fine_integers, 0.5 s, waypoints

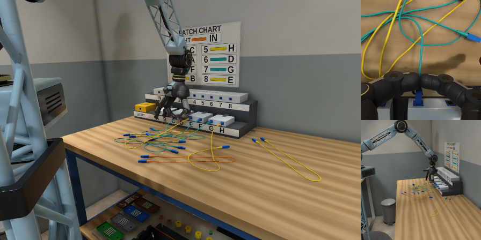R 646 -452 58, -2 14 -99, 76 64 7, 0, tips 0 -12 158, 30 96 175, 0 7 161, -30 98 175. Base. Camera -366 -271 347, 94 -19 -28, -21 -98 -4
64590,-45169,5839,-12882,-27799,-1775,0,0,-1249,15824,3034,9621,17523,0,720,16075,-3034,9763,17520,0,0,0

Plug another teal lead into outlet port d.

65511,-46185,5947,-12532,-28010,-1726,0,0,450,14625,3034,9482,17579,0,-2084,13877,-3034,9492,17555,11,-2,-1
